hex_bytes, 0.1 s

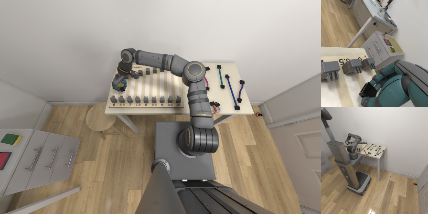R -237 556 374, 0 100 0, -89 0 -46, 21, tips 13 22 104, 17 55 105, 3 55 105. Base. Head 0 66. Camera 1415, 0 91 41, 100 0 0

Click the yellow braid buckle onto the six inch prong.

80C87380E7FF7FD8E9ED5800800800800800800800800800800800800800800
